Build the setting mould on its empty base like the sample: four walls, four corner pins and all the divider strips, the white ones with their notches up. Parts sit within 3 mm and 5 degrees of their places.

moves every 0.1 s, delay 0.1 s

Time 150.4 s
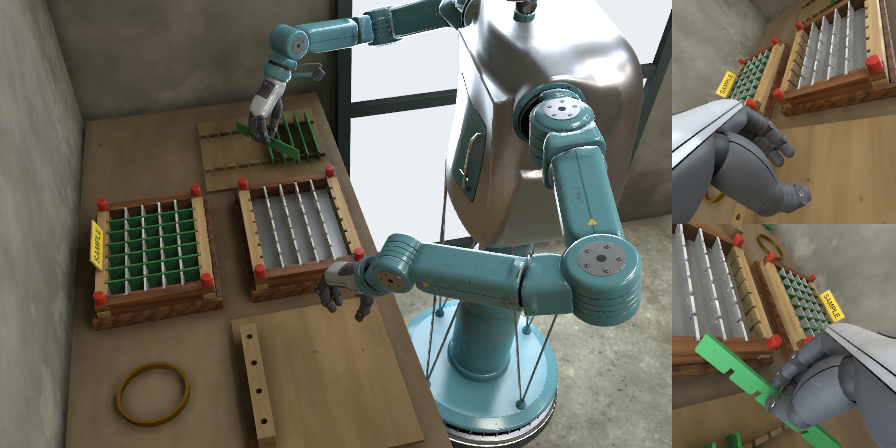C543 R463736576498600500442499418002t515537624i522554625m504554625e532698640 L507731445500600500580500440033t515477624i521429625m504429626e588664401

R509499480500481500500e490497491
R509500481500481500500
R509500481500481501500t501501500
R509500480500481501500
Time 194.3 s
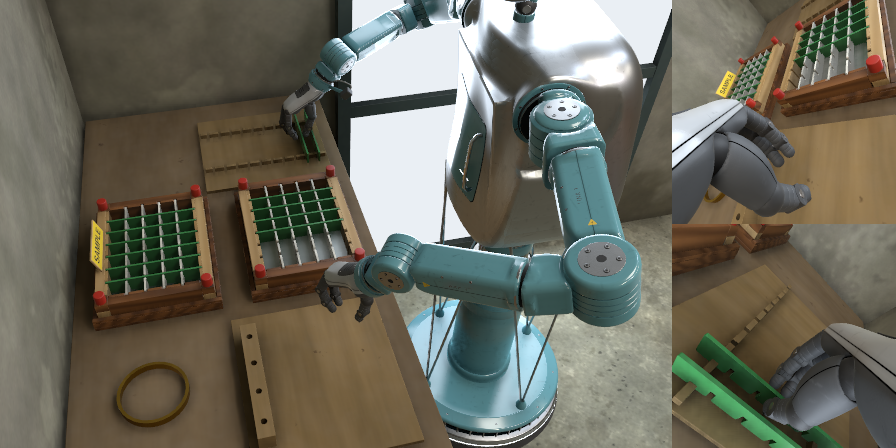C543 R480756610500600500403500478009t515535625i521559626m504559625e560695660 L507731445500600500580500440033t515477624i521429625m504429626e588664401

Rt500505500i500493500m500495500
R500498500t500505500m500495500
R500489500t500502500i499497499m500499500
R500477500t500503498i499497498m500500499
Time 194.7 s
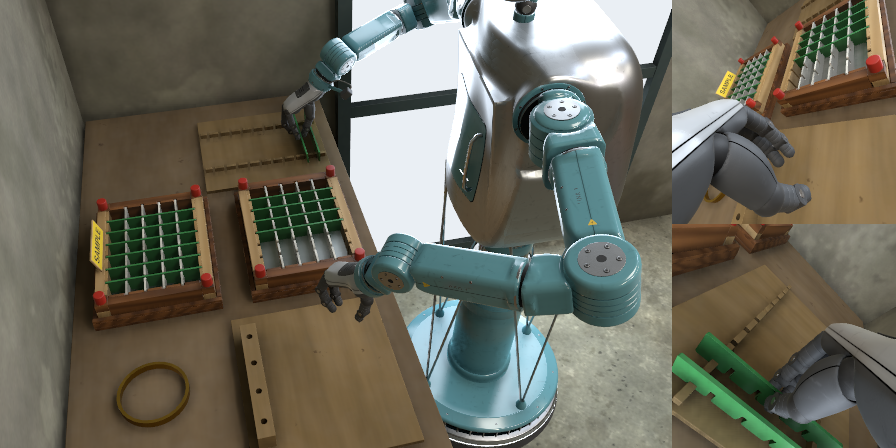C543 R480756610500600500403500478001t515538625i522554627m504554626e560695661 L507731445500600500580500440033t515477624i521429625m504429626e588664401

R500464496
R500457490500499500500t501504498i500501499
R501462475500495500500m500499499
R502474460501490500500
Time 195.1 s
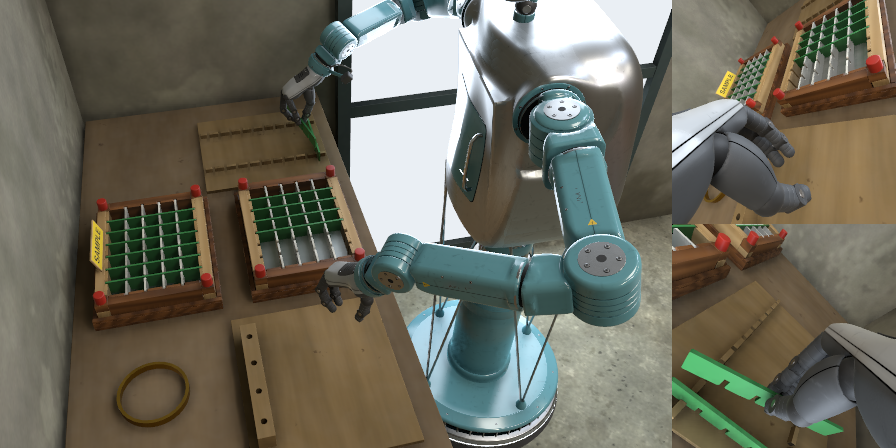C543 R480742608500600500403500477002t514536625i521550625m504555625e558690662 L507731445500600500580500440033t515477624i521429625m504429626e588664401

R502487456501486500500
R502495459500482500500
R502500463500480500500
R502500464500480501500
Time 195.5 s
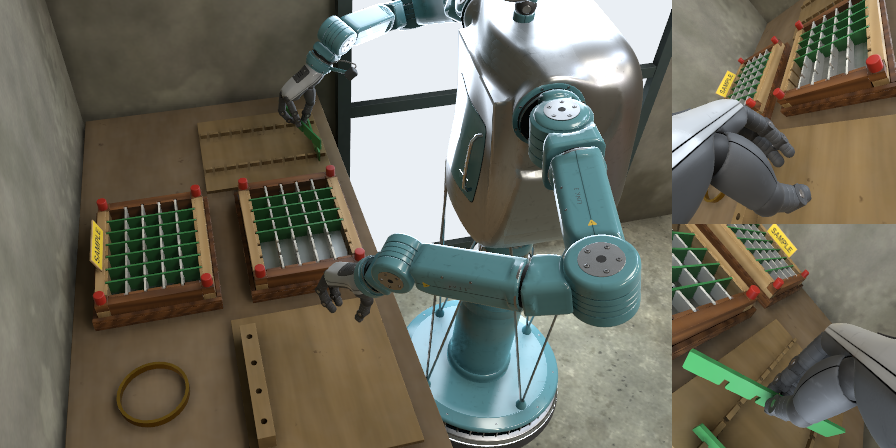C543 R481735591500600501409500459002t514536625i521550625m504555625e550696656 L507731445500600500580500440033t515477624i521429625m504429626e588664401

R502500464500481501500
R502500464500481500500
R502500465500480500500
R502500465500480500500
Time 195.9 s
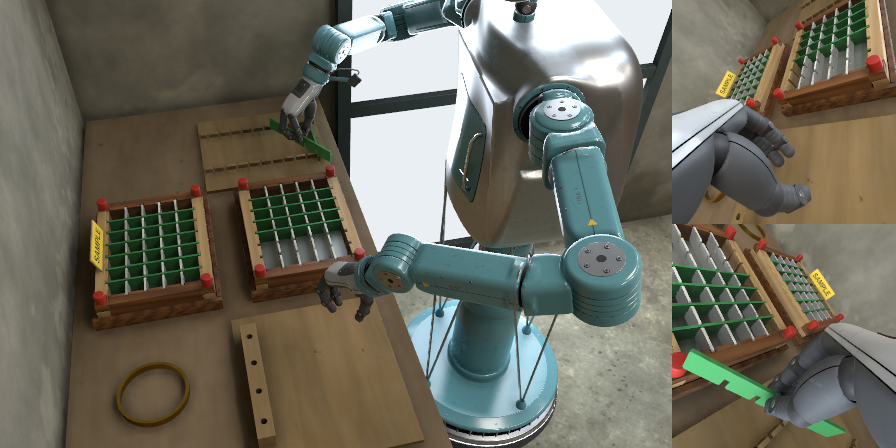C543 R482735574499600501427500432002t514536625i521550625m504555625e541701647 L507731445500600500580500440033t515477624i521429625m504429626e588664401

R502500464500480501500
R502500464500481501500
R502500465499481500500
R502500465499480500500
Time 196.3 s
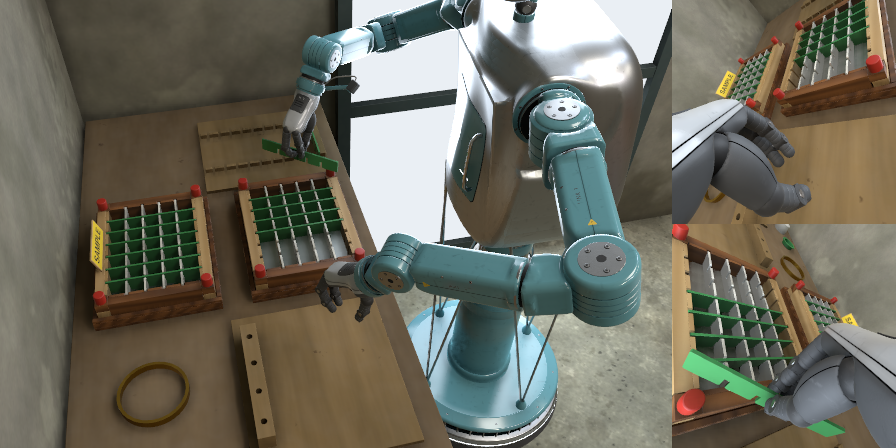C543 R482735559498600501449499414002t514536625i521550625m504555625e533703637 L507731445500600500580500440033t515477624i521429625m504429626e588664401

R501500464500480501500
R502500464500481501500
R502499465500481500500
R502499465500481500500
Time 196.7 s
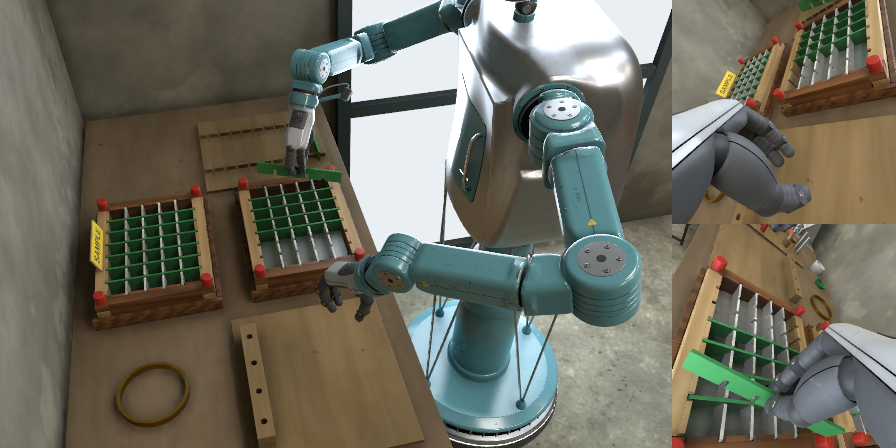C543 R483736544497600500476499403002t514536625i521550625m504555625e525703625 L507731445500600500580500440033t515477624i521429625m504429626e588664401

R502500465500480501500
R502500464499480501500
R502500463499481500500
R502500462500482500500
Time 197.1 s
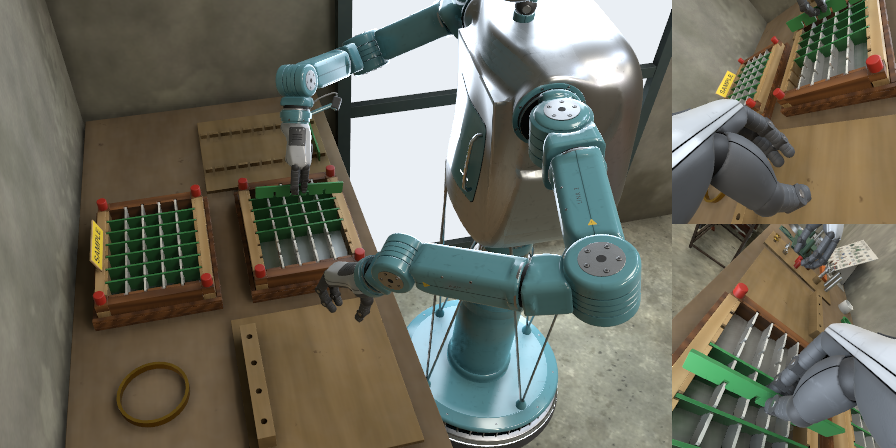C543 R484735531496600499501499400002t514536625i521550625m504555625e520702614 L507731445500600500580500440033t515477624i521429625m504429626e588664401

R502502461500484501500
R502504461500488501500
R502511470500494500500
R501515482
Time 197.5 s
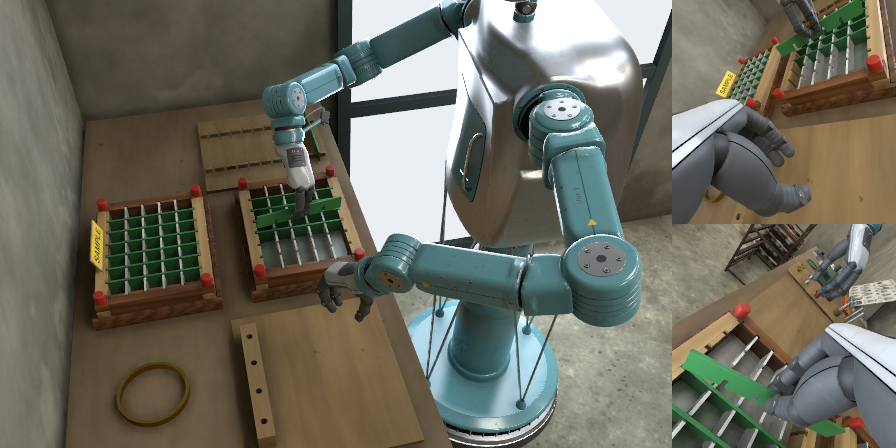C543 R485736514497600498524499403002t514536625i521550625m504555625e515699597 L507731445500600500580500440033t515477624i521429625m504429626e588664401

R501512493
hold
R500501500
hold
